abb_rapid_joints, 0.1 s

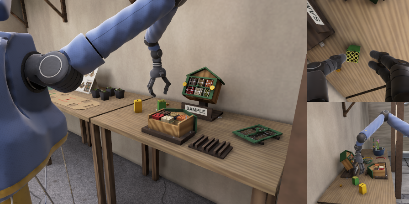R joints -28 131 14 110 -58 20 19, 685 -556 151, 8 -6 -100, -40 91 -9, 59, tips 0 -41 176, 15 40 178, -15 40 178. Torso joints 590. Base. Camera -648 -688 480, 95 12 -28, 13 -99 -1
MoveAbsJ [-28.0,130.5,14.2,110.1,-57.5,20.1,19.3], vmax, fine, tool0;
g_MoveTo 58.7;
Set_thumb [0.0,-41.2,176.3];
Set_index [15.2,40.0,178.3];
Set_middle [-15.2,39.9,178.1];
Set_torso [590.1];
Set_base [0.0,0.0,0.0];

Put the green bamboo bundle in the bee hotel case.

MoveAbsJ [-34.4,133.1,16.1,101.5,-57.2,27.5,19.4], vmax, fine, tool0;
g_MoveTo 59.1;
Set_thumb [0.0,-41.5,176.3];
Set_index [15.2,40.3,178.4];
Set_middle [-15.2,40.2,178.1];
